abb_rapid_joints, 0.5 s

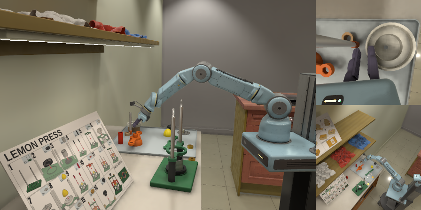R joints 19 63 -9 68 58 28 96, 779 -259 56, 65 2 -76, 1 -100 -1, 16. Torso joints 595. Base. Camera 733 1178 495, -6 -97 -22, -100 6 1
MoveAbsJ [19.3,62.6,-9.0,67.7,58.1,28.3,96.1], vmax, fine, tool0;
g_MoveTo 16.1;
Set_torso [595.4];
Set_base [0.0,0.0,0.0];

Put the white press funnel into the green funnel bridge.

MoveAbsJ [19.4,62.6,-8.8,67.9,58.4,28.0,95.9], vmax, fine, tool0;
g_MoveTo 0.1;
